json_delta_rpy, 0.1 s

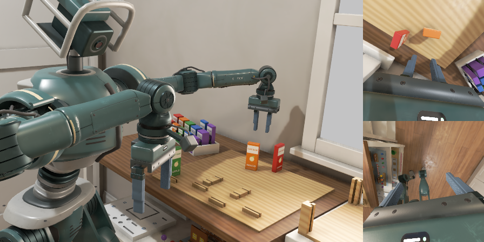R 364 -202 244, 0 0 -100, 0 -100 0, 110. L 408 641 159, 0 0 -100, -100 5 0, 35. Base. Camera 716 -920 647, -36 88 -29, 92 39 4

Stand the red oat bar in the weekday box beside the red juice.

{"left": {"position": {"x": 16.2, "y": -5.3, "z": 0.6}, "rotation": {"roll": 0.0, "pitch": 0.0, "yaw": -3.8}}}
